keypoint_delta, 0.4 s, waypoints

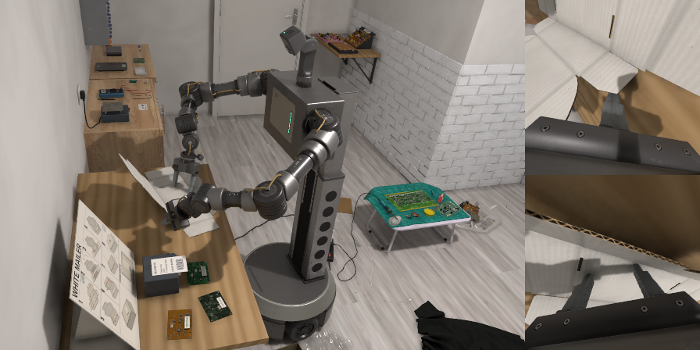R -267 1122 1638, -14 94 -32, 92 0 -39, 70. L -292 1102 1358, -58 72 37, 40 65 -64, 0. Base. Camera 1139, 4 53 85, 100 -8 0

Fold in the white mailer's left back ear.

R499510500497502504506502501 L503503504501500500501500500 B500500500
